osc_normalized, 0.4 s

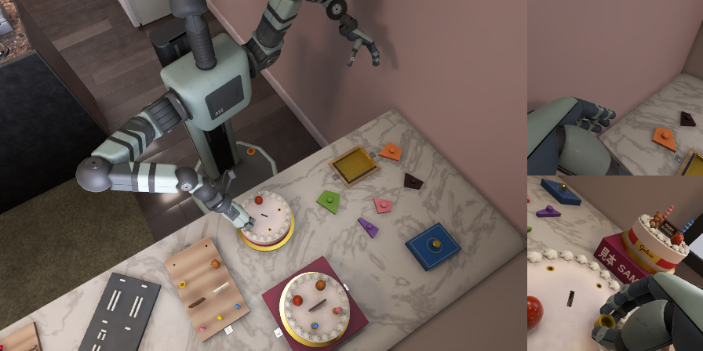R 470 -186 115, 5 29 -95, 100 1 5, 11, tips 13 26 104, 20 50 105, 5 50 106, -8 36 47. L 336 448 265, 59 -48 -65, -52 -84 15, 81, tips 13 10 103, 18 -89 104, 3 -89 105, -11 -90 102. Base. Camera 799 -333 1133, -37 25 -90, 64 77 -5

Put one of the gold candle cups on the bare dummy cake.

[0.003, 0.002, -0.062, 0.000, 0.000, 0.000, 0.99, 0.000, 0.000, 0.000, 0.000, 0.000, 0.000, 0.000, 0.000, 0.000, 0.000, 0.000, 0.000, 0.000, 0.000, 0.000, 0.000, 0.000, 0.000, -1.00, 0.000, 0.000, 0.000, 0.000, 0.000, 0.000, 0.000, 0.000, 0.000, 0.000, 0.000, 0.000, 0.000, 0.000, 0.000]
